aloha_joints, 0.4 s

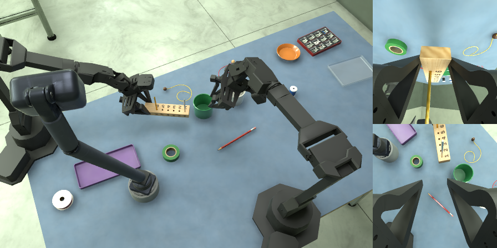R joints 46 -8 103 24 70 123, 264 -151 1050, -8 46 -88, 99 13 -2, 40. L joints 61 2 118 15 28 -27, 251 75 928, 16 -53 -83, 97 23 4, 39. Camera -369 -300 1921, 51 19 -84, 33 -94 -2
[1.065, 0.026, 2.064, 0.256, 0.487, -0.472, 0.60, 0.796, -0.145, 1.795, 0.417, 1.218, 2.146, 0.61]

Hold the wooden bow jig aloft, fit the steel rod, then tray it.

[1.028, 0.126, 1.927, 0.431, 0.584, -0.761, 0.52, 0.834, -0.087, 1.785, 0.411, 1.179, 2.152, 0.61]
